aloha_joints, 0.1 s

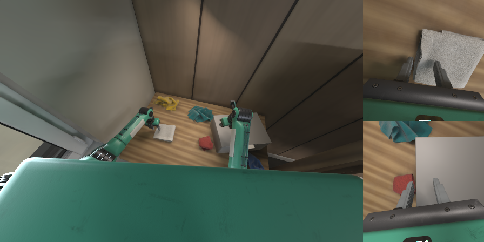R joints 4 -3 4 111 2 -96 -22, 534 -251 1030, 33 7 -94, 30 -95 4, 40. L joints 23 19 -32 66 38 -76 9, 575 231 842, -2 -16 -99, -13 -98 16, 44. Torso joints 926. Base. Head 3 58. Camera 124 5 1702, 53 3 -85, 5 -100 0
[0.400, 0.336, -0.555, 1.149, 0.658, -1.335, 0.163, 0.40, 0.076, -0.046, 0.078, 1.937, 0.042, -1.677, -0.380, 0.36, 0.926, 0.000, 0.000, 0.000, 0.052, 1.012]

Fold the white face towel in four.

[0.403, 0.324, -0.558, 1.101, 0.654, -1.300, 0.143, 0.40, 0.076, -0.046, 0.078, 1.936, 0.042, -1.677, -0.380, 0.36, 0.926, 0.000, 0.000, 0.000, 0.050, 1.011]
